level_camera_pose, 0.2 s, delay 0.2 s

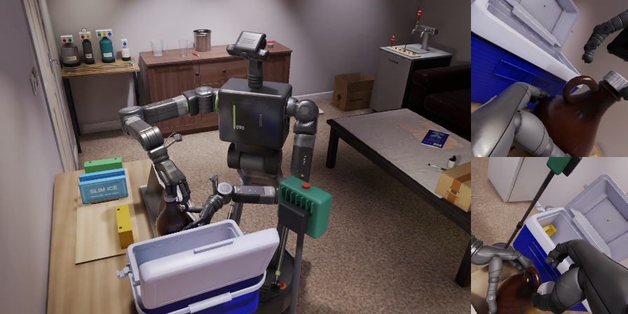R -200 794 1132, 0 100 0, 72 0 -70, 56, tips 22 11 124, 24 81 125, 7 81 125, -10 41 66, -21 39 59. L -198 920 1141, -94 20 -29, -30 -1 95, 96, tips 27 21 118, 21 -102 125, 4 -107 124, -12 -111 119, -28 -102 104. Base. Camera 1817, 0 49 87, 100 0 0
R450699533500600500572500430056t500500500i500500500m500500500r500500500l500500500 L451730535406520471470499595096t500500500i500500500m500500500r500500500l500500500 B500500500

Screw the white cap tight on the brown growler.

R449699533500600500598500481052t487504499i500501500m499500500 L451731534407521470469500595095t491495502i499500500m501500500l500499500
